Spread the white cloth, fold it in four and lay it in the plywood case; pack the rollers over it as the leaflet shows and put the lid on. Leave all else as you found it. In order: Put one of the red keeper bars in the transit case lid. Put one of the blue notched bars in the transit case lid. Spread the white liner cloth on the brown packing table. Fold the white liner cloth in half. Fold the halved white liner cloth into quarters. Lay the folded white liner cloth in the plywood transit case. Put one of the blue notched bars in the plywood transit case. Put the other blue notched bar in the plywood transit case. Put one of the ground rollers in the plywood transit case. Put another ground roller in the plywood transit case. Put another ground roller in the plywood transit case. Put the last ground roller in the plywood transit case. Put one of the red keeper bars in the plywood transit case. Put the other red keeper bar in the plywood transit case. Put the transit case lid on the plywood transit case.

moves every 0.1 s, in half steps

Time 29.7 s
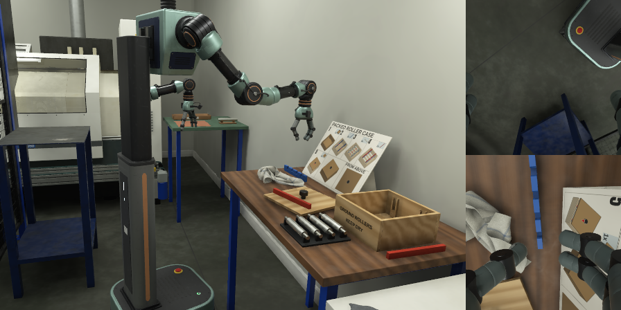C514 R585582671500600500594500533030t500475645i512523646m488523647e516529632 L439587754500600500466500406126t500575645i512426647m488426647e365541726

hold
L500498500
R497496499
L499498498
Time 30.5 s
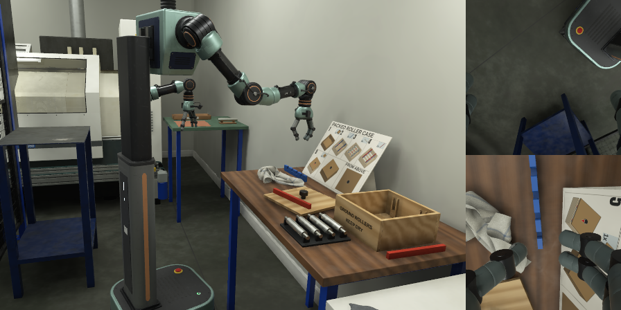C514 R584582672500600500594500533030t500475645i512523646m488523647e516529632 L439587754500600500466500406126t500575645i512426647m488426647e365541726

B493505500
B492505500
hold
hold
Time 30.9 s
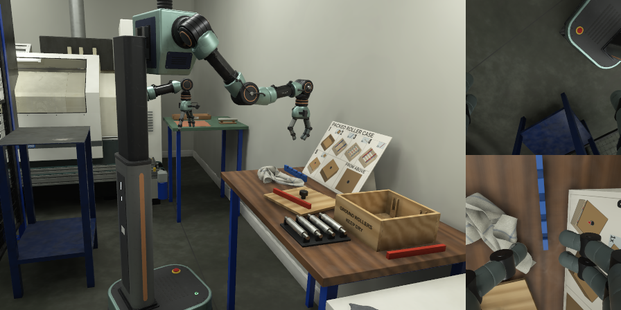C514 R581581672500600500594500533030t500475645i512523646m488523647e513530631 L435587754501600500466500406126t500575645i512426647m488426647e362541726

hold
hold
hold
hold
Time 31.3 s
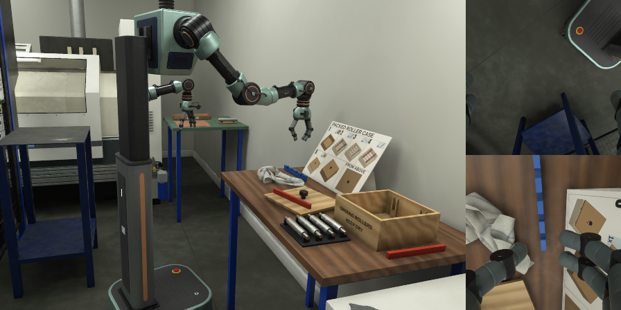C514 R582582672499600500594500533030t500475645i512523646m488523647e513529632 L437587754500600499466499406126t500575645i512426647m488426647e363541726

hold
R495496498
R497506499e503504503 L497506499e504510500
R502520499e503518503 L502520499e504524500
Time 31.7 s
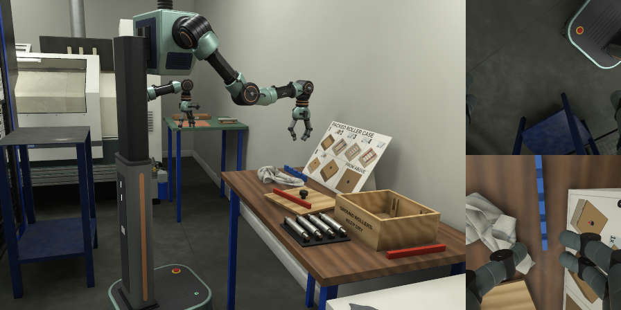C514 R581583672500600500594500533030t500475645i512523646m488523647e513530631 L436588754500600500466500406126t500575645i512426647m488426647e362541726

R502536499e501534502 L502534499e504538500
R499546498e501542502 L500546500e503546497
R497552499e500544500 L497552499e504548492
R497548499e501542502 L497550497e504546494
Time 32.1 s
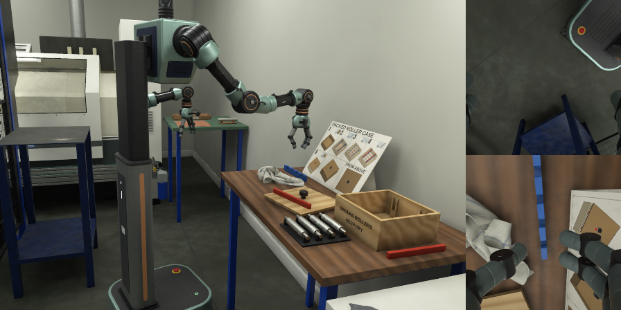C514 R582593672500600500594500533030t500475645i512523646m488523647e513538632 L436599754500600500466500406126t500575645i512426647m488426647e363550725

R497544499e501542502 L497544497e503546497
R497538499e501542502 L499540498e503544501
R497540499e501542502 L499540498e503544501
R499542498e501542502 L500542500e503544501
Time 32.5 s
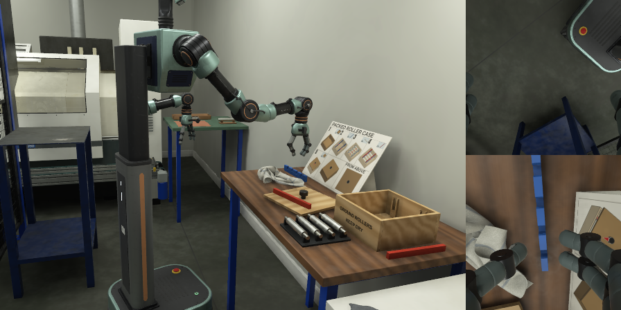C514 R582603672500600500594500533030t500475645i512523646m488523647e513547632 L436608754500600500466500406126t500575645i512426647m488426647e363559725

R499542498e503542501 L497542499e503544501
R499538498e503540501 L497538499e503542501
R497536499e501542502 L497536499e501544504
R497526499e503540501 L499526498e501540508
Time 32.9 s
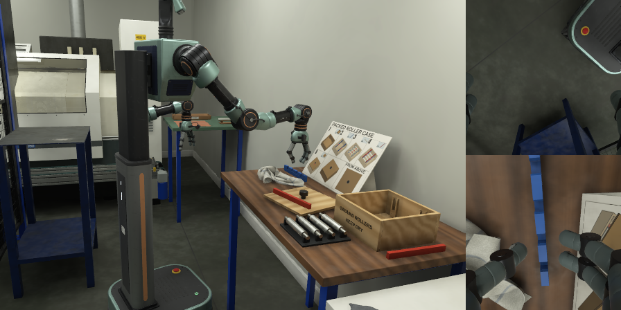C514 R582611672500600500594500533030t500475645i512523646m488523647e513556632 L436616754500600500466500406126t500575645i512426647m488426647e363568725

L499512498
hold
hold
hold
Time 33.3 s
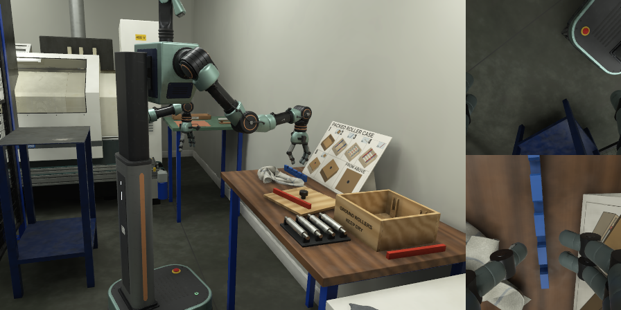C514 R582611672500600500594500533030t500475645i512523646m488523647e513559632 L436617754500600500466500406126t500575645i512426647m488426647e363571726

hold
R492530507
R485558516500498500500
R486568514
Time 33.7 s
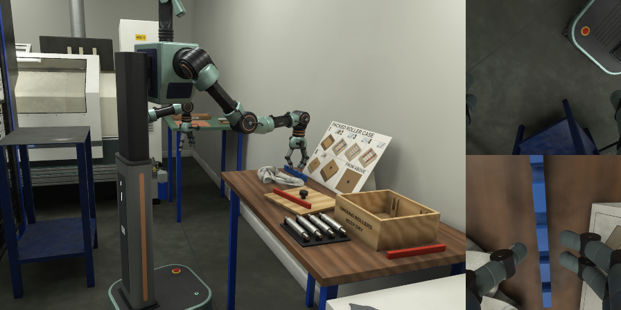C514 R580619674499600500594501534030t500475645i512523646m488523647e512560633 L436617754500600500466500406126t500575645i512426647m488426647e363571726

R495556504
R497534499
hold
R499500496
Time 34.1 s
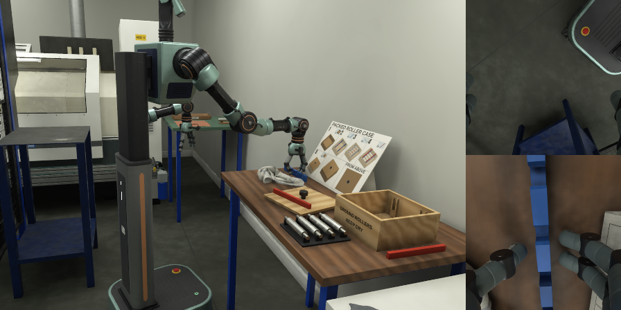C514 R580626674499600500594500534030t500475645i512523646m488523647e512560634 L436617754500600500466500406126t500575645i512426647m488426647e363571726

Rt500504500i500496500m500496500
Rt500505500i500495500m500495500
Rt500505500m500495500
Rt500505500i500495500m500495500
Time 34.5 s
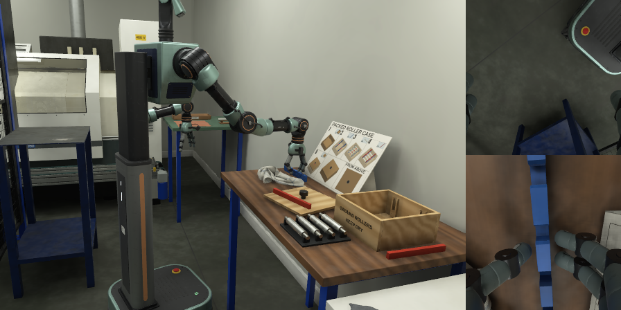C514 R580626674500600500594500534022t500480645i512519646m488518647e512560634 L436617754500600500466500406126t500575645i512426647m488426647e363571726

R497498499t500505500i500495500m500495500
Rt500505500i500495500m500495500
Rt500505500i500495500m500495500
Rt500505500i500495500m500495500
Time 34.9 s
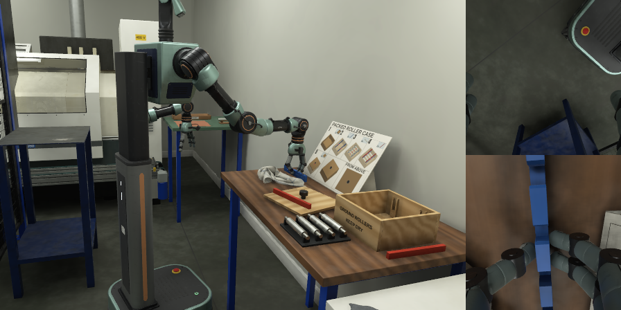C514 R580626674500600500594500534010t500486646i512513647m488513647e511560634 L436617754500600500466500406126t500575645i512426647m488426647e363571726

Rt500499500i500495500m500499500
Rt500506497i500496498m500494497
Rt500519491i500487494m500485493
Rt500530483i500479489m500477489
Rt500531481i500477488m500476488
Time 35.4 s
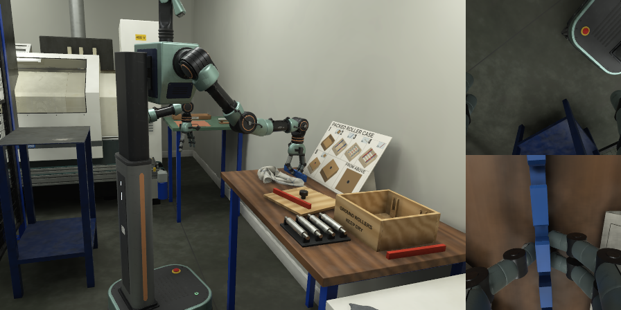C514 R580626674500600500594500534006t500488645i512511646m488511646e511560634 L436617754500600500466500406126t500575645i512426647m488426647e363571726

Ri500476487m500475487
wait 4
R499496498
hold
hold
hold
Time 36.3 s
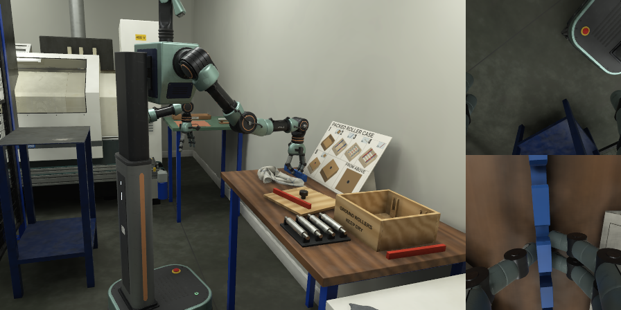C514 R580626674500600500594500534005t500489644i512511646m488511646e512560634 L436617754500600500466500406126t500575645i512426647m488426647e363571726

R499464496 L497528499
R501434485500498500500 L497552499
R504436443500496500500 L497540499
R506458395500492500500 L497514499
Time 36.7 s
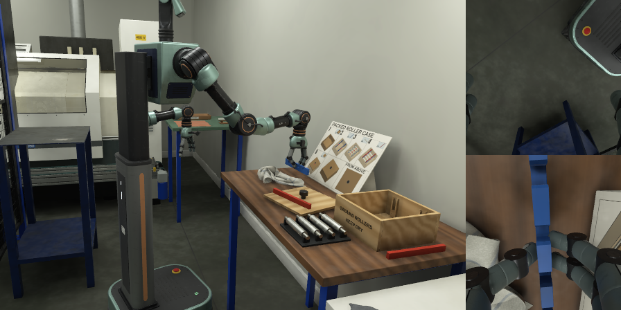C514 R581615666500600500593500536005t500489644i512511646m488511646e511561629 L436625754500600499466499406126t500575645i512426647m488426647e364572722

R508476369500492500500
R509486364500492500500
R509490364500490500500
R508490367501490502500
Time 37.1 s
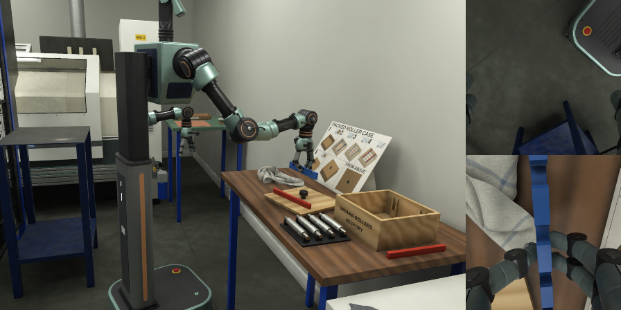C514 R583612638500600500591499542005t500489644i512511646m488511646e511564606 L436625754500600500466500406126t500575645i512426647m488426647e363572722

R509492364499492503500
R508496367500492500500
R507500365500492500500
R508502369500492500500
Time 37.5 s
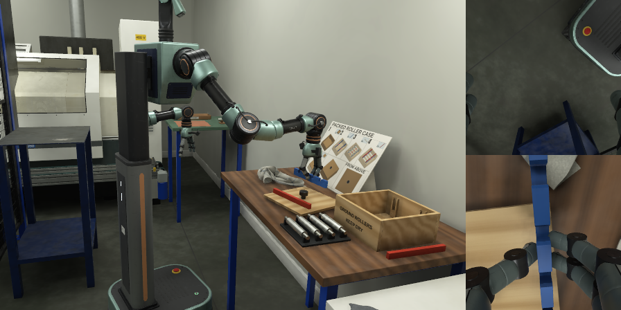C514 R585612609500600500588500548005t500489644i512511646m488511646e511557581 L436625754500600500466500406126t500575645i512426647m488426647e364572722

R507514382500492500500
R506530402500494500500
R502544444500496500500
R500546483
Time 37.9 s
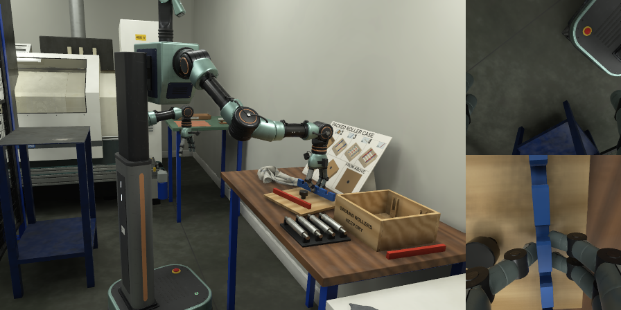C514 R586620592499600501586500551005t500489644i512511646m488511646e510551570 L436625754500600500466500406126t500575645i512426647m488426647e364572722

R496530501
R497508503
hold
hold
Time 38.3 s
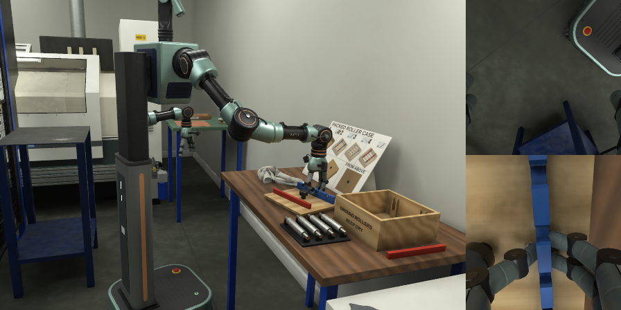C514 R586622593500600501586500551005t500489644i512511646m488511646e510553571 L436625754500600500466500406126t500575645i512426647m488426647e364572722

hold
hold
Rt500515493i500487495m500487495
Rt500501500i500499500m500499500
Rt500499500i500501500m500501500
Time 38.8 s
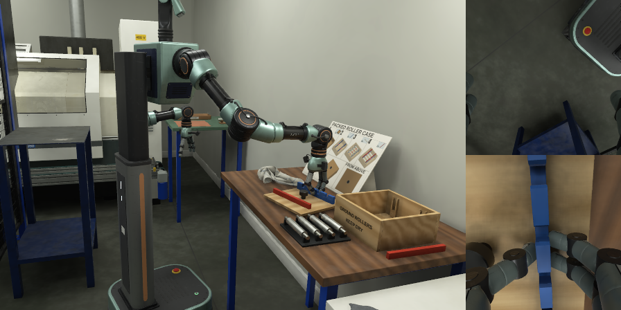C514 R586622593500600501586500551006t500488645i512511646m488511646e510553572 L436625754500600500466500406126t500575645i512426647m488426647e364572722

Rt500498500i500503500m500503500
Rt500497500i500504500m500504500
Rt500495500i500506500m500506500
Rt500495500
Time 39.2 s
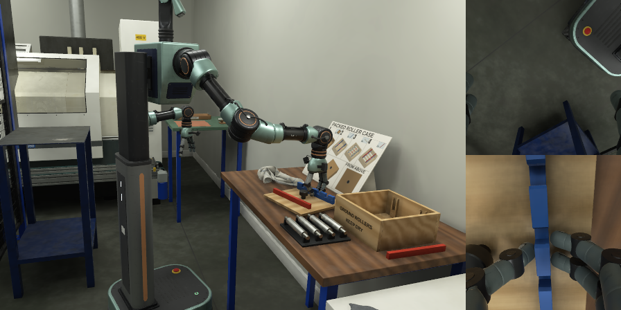C514 R586623593500600501586500551015t500484645i512516646m488515646e510553572 L436625754500600500466500406126t500575645i512426647m488426647e364572722

Rt500496500m500505500
hold
Rm500501500
hold
Rm500499500
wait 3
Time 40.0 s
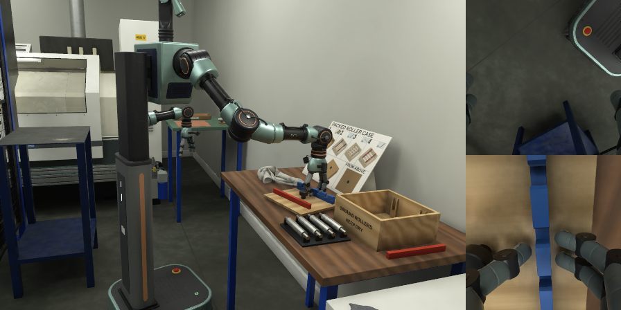C514 R586623593500600500586500551022t500480645i512519646m488519646e510553572 L436625754500600500466500406126t500575645i512426647m488426647e364572722

R497464499t500497500i500503500m500503500 L528488496496520495500t500496500i500504500m500504500
R496432508 L559478493492540490500t500488500i500512500m500512500
R492426546501494497500 L578472492488554485500t500488500i500512500m500512500
R484442589501488497500 L584474490487558483500t500490500i500511500m500511500
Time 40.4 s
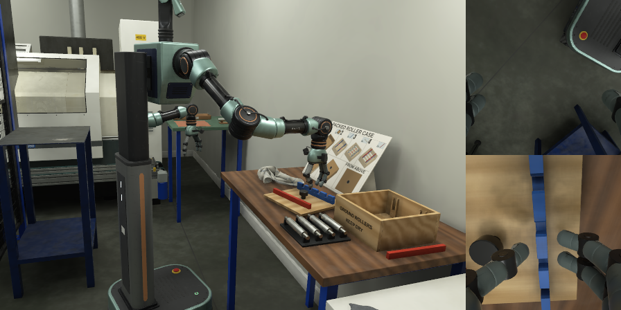C514 R585612596501600501585499553027t500477645i512521646m488521646e510550569 L447621752505600494444498417111t500565646i512437647m488437647e373576721

R480454617501486497500 L588476490489560481500t500493500i500511500m500511500
R478466630504486499500 L591476492488562479500t500495500i500511500m500511500
R476478629503488497500 L586478491490560478500t500495500i500511500m500511500
R475480631503486497500 L589478488493560475500t500494500i500511500m500511500
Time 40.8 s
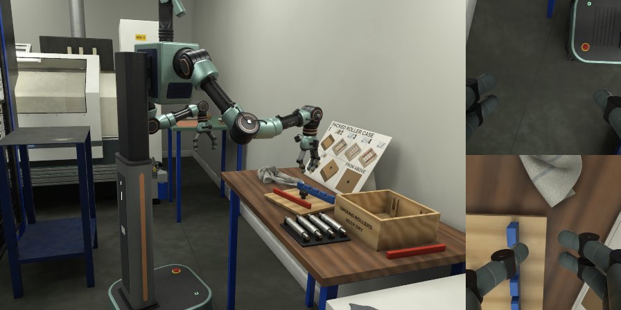C514 R581605622502600502579497561028t500477645i512522646m488522646e511559583 L466616750514597481414502450090t500557646i512450647m488450647e392579722

R475484631503486497500 L589478488494560472500t500492500i500511500m500511500
R476486629505486496500 L588478488493558471500t500491500i500511500m500511500
R476486629502488495500 L586480491495556470500t500491500i500512500m500512500
R475486631500488496500 L590480490496556467500t500491500i500512500m500512500
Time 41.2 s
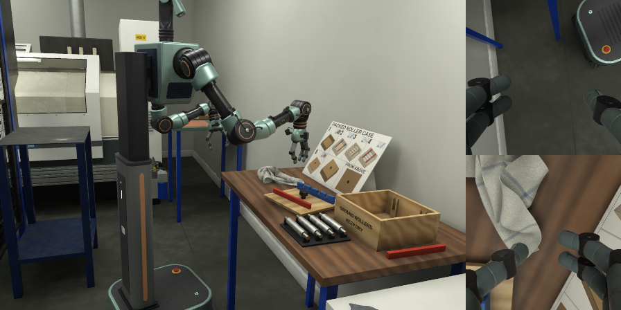C514 R577602650505600505573493568028t500477645i512522646m488522646e509566607 L486612747523592468403520490067t500547646i512463647m488463647e408578723

R474486629501488497500 L588480490498556467500t500491500i500512500m500512500
R474484629502486499500 L589480488499556464500t500492500i500511500m500511500
R471480628498486501500 L589480488500554461500t500489500i500506500m500506500
R471478626496488501500 L588480488502552461500t500488500i500504500m500504500
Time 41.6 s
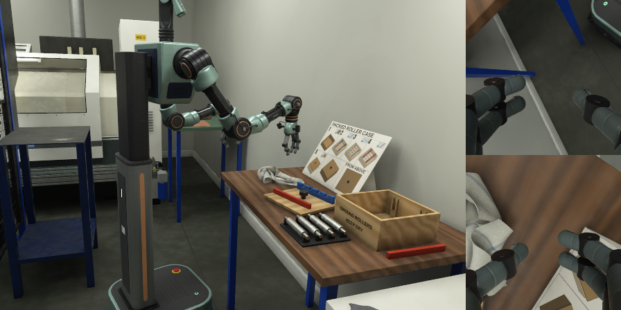C514 R572599677505600505566493575028t500477645i512522646m488522646e505565633 L506608745530585457414544527043t500536646i512476647m488476647e423574726

R469478629496488501500 L589478488503552458500t500487500
R472478624496486501500 L588480488503548458500t500496499i500505499m500505499
R476480612497488503500 L585480487504544460500t500489496i500511497m500511497
R478482589499490503500 L573482490505538462500t500497500i500500499m500500499
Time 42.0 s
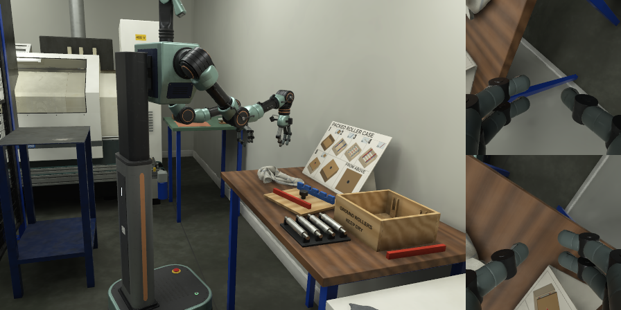C514 R566595704502600502559497581028t500477645i512522646m488522646e504554654 L525604742536576446446564554026t500524645i512481646m488481646e437566730

R487488550 L544488492504524475500i500497501m500497501
R492494514
Lt500501500
R496498495500500500500 Li500499500m500499500
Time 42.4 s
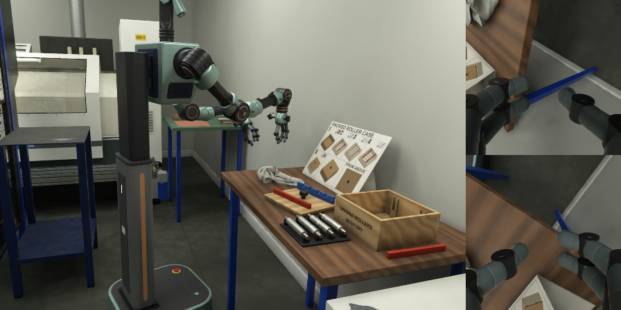C514 R565594711502600502557497582028t500477645i512522646m488522646e504550658 L531603741538573443460569560027t500523646i512479647m488479647e441563732

L497498499
hold
hold
hold
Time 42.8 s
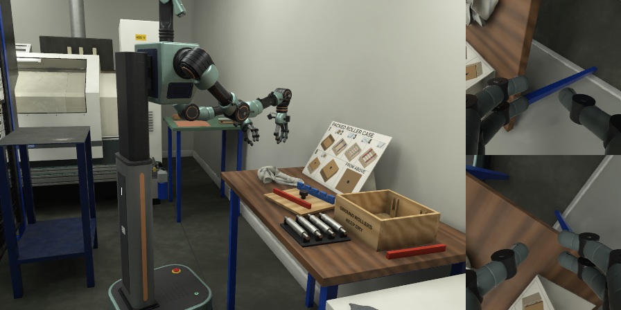C514 R565594711502600502557497582028t500477645i512522646m488522646e504550658 L531603741538573443459569560028t500523645i512478647m488478647e441563732

hold
hold
L499498496
hold
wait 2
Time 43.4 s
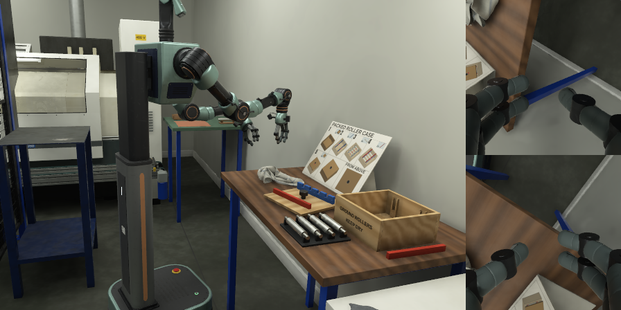C514 R565594711502600502557497582028t500477645i512522646m488522646e504550658 L531603741538573443459568560028t500523645i512478647m488478647e441563732

L497496499 B499496495
B496486482
B492472465
B488460450
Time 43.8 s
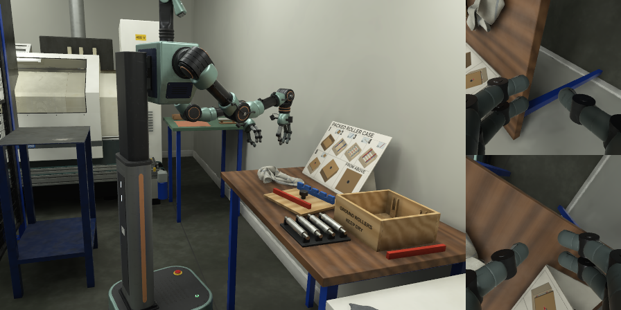C514 R568594700502600501561498579028t500477645i512522646m488522646e506550648 L536603732536572441462569562028t500523645i512478647m488478647e447563725

B485451438
B484449435
B486453441
B488461449
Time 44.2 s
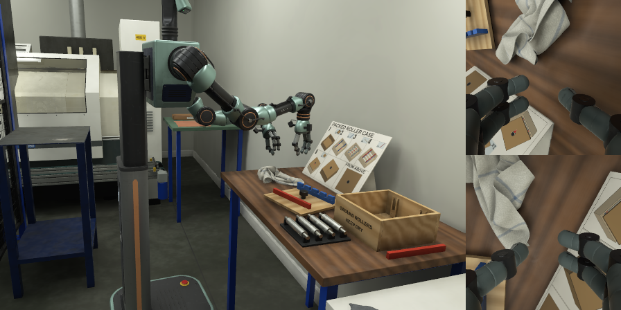C514 R582595646502600502574497567028t500477645i512522646m488522646e510550610 L556602684524573436474568569028t500523645i512478647m488478647e465563697

B492474465
B496488483
hold
hold
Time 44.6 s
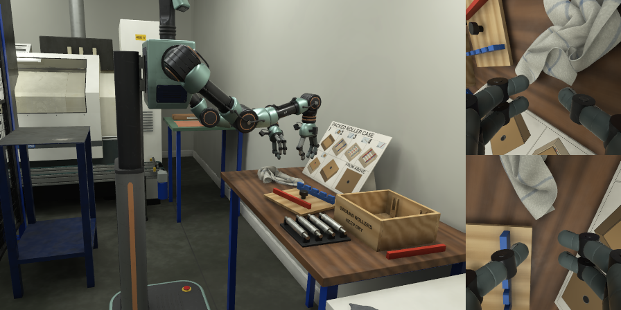C514 R583594630503600502579497562028t500477645i512522646m488522646e509550598 L559602669520573435479568570028t500523645i512478647m488478647e471563687

hold
hold
hold
hold
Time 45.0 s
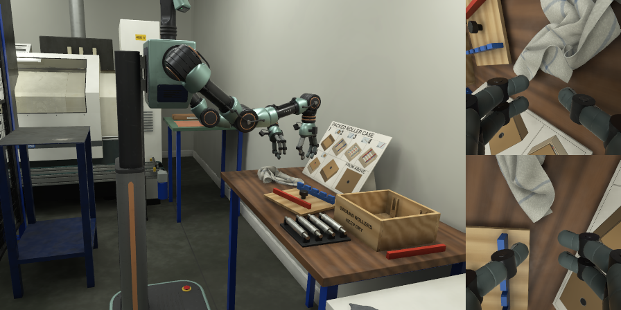C514 R583594631502600501578497562028t500477645i512522646m488522646e509550598 L560603670520573435479568570028t500523645i512478647m488478647e470563687

R497498499
hold
hold
hold
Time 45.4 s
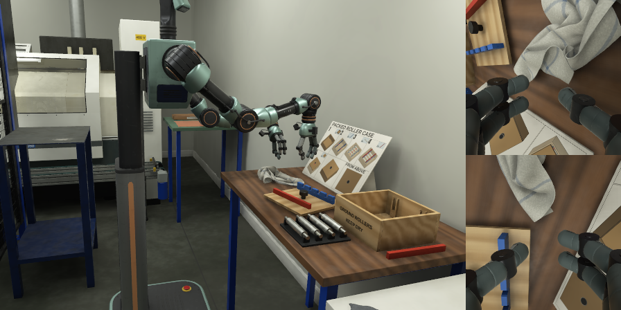C514 R583594631502600501578497562028t500477645i512522646m488522646e509550598 L560603670520573434479569570028t500523645i512478647m488478647e471563687

R497502497 L497502497
R497514497e504512500 L497514497e504514500
R497530499e504530500 L497530499e504532500
R497542499e504542500 L498542501e505542502
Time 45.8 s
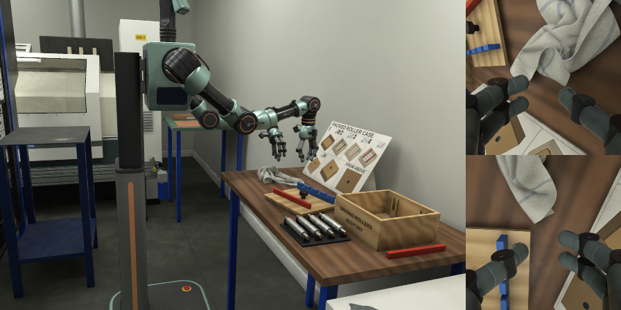C514 R583598630502600501578497562028t500477645i512522646m488522646e509554598 L559606669520573435479568570028t500523645i512478647m488478647e470567687

R500540500e504540500 L500540500e505540502
R497532499e504532500 L497532499e504534500
R497516499e504516500 L497516497e504518500
hold
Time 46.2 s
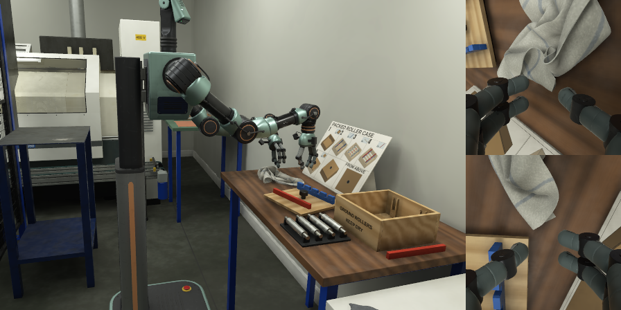C514 R583605631502600501578497562028t500477645i512522646m488522646e509561598 L560614670520573434479568570028t500523645i512478647m488478647e470574687

hold
hold
hold
R493520509 L493500511
